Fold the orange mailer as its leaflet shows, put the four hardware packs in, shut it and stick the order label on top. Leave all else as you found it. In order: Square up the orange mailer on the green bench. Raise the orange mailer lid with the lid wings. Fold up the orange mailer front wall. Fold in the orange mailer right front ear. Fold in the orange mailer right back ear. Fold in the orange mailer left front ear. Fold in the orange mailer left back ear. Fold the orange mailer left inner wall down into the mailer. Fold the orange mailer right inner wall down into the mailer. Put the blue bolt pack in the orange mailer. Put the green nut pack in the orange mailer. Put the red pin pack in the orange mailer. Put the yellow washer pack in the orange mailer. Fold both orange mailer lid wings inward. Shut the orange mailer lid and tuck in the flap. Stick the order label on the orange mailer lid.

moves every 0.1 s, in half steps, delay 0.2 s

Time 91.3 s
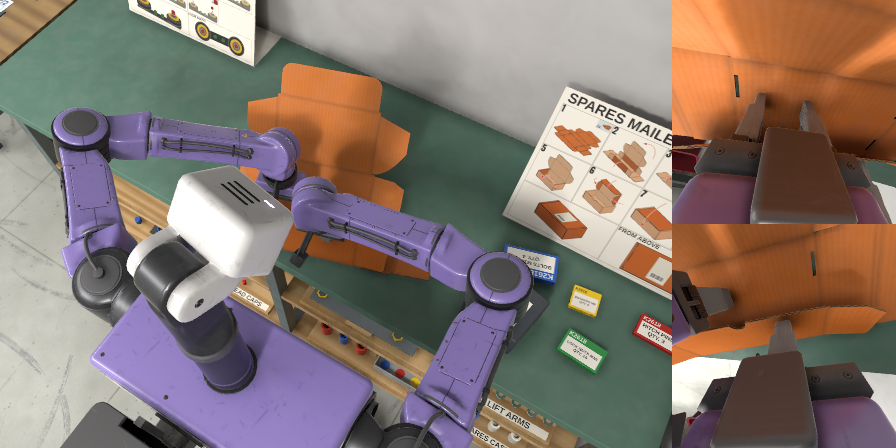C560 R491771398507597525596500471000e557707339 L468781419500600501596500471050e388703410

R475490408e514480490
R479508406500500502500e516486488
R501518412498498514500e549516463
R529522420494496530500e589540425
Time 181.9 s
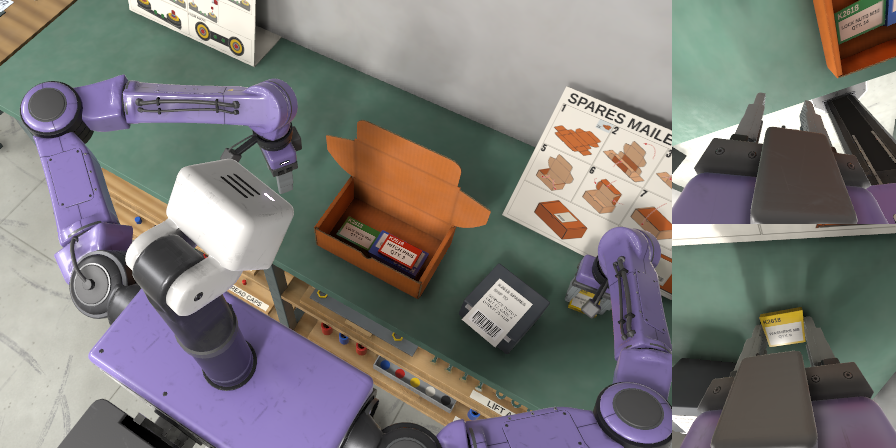C560 R618781364500600500590500457053e591701288 L468744416497600502540503409050e386684406

R420408505500504500500e500466474
R384430508500504500500e500474474
R352452508
R334464510498504500500
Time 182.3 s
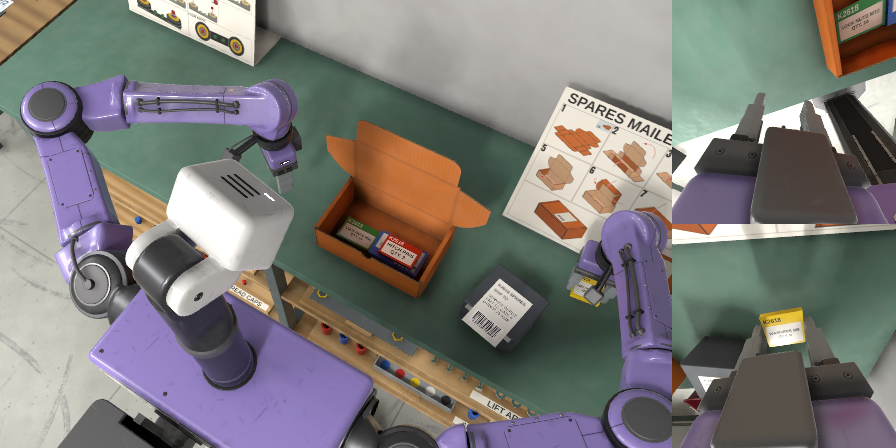C560 R613765364500600500590500456053e591695284 L468744416497600502540503409050e386684406

R322468510498504500500
R312472513498506500500e490466528
R308474519500506502500e487464546
R306476529500506502500e479462572
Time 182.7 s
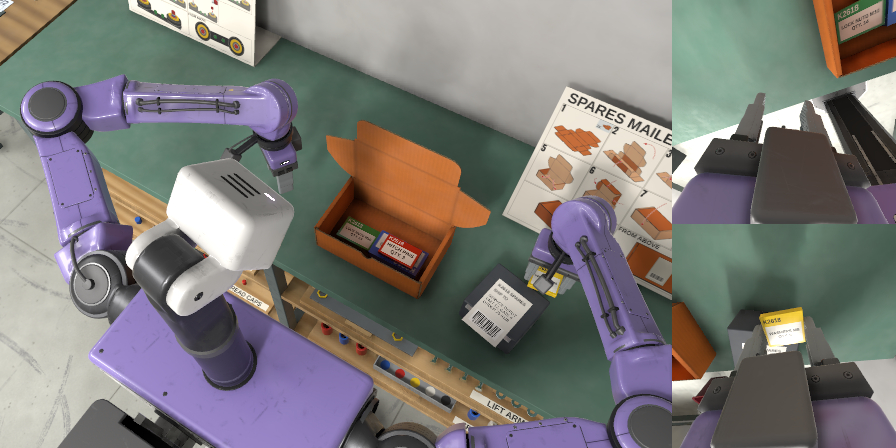C560 R590758366501600500589500454053e591690283 L468744416497600502540503409050e386684406

R313482551e467458602
R319488573500504502500e452462631
R327494594500504502500e434468649
R333498606500506502500e418476653
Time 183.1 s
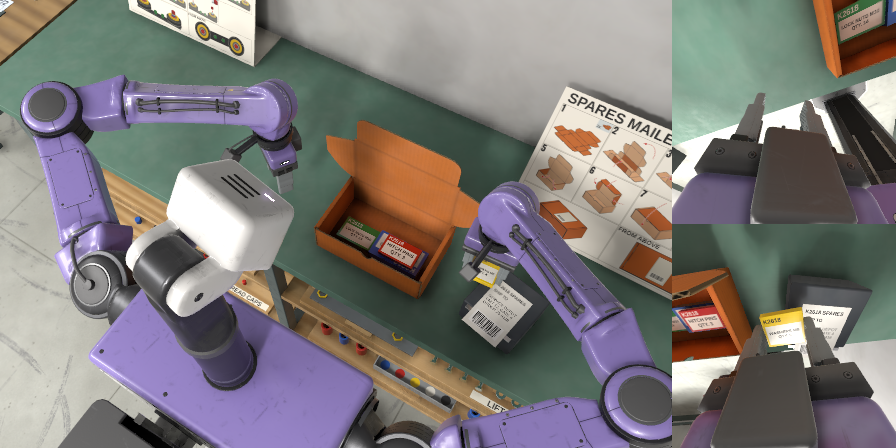C560 R560754370501600500587499452053e588684292 L468744416497600503540503409050e386684406

R340500610e404484649
R346502610500504502500e396498639
R355514604502504502500e392510626
R367528596e396526609
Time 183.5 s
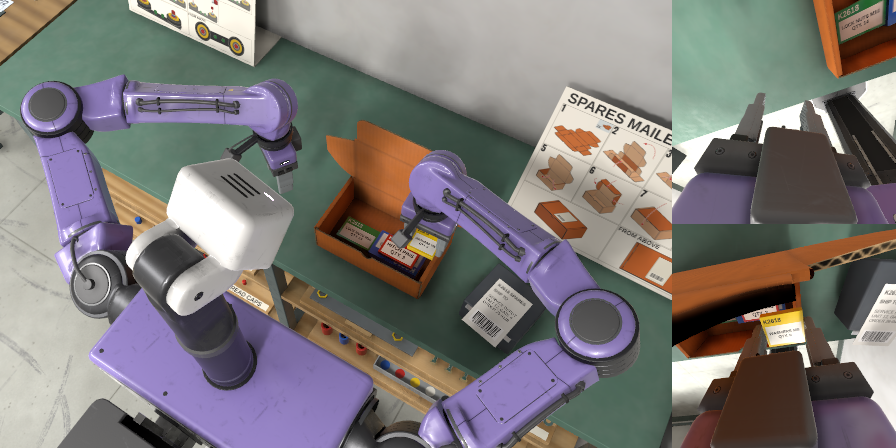C560 R535753385501600499586499449053e577679315 L468744416497600502540503409050e386684406

R397562573e415546587
R429590549e441558563
R462610527e465562542
R482610512e482560526
